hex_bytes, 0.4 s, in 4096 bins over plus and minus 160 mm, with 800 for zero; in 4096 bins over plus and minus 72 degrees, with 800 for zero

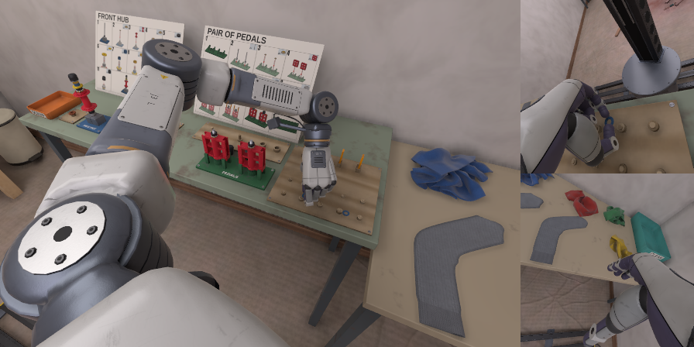R 574 280 -151, 0 100 0, 74 0 68, 96, tips 15 -12 123, 21 106 124, 4 106 125, -13 107 122, -28 104 102. L 118 512 412, 0 100 0, -1 0 100, 4, tips 18 -33 107, 19 -59 109, 7 -44 65, -10 -41 58, -21 -40 53. Base. Head 47 46. Camera 534, 0 72 70, 100 0 0

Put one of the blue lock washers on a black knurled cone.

800800800800800800000800800800800800800800800800800800800800800800A729F450F80480775BFFF8008008007FC80D7FD8008008007F27F77F97F97F17F8800800800800800
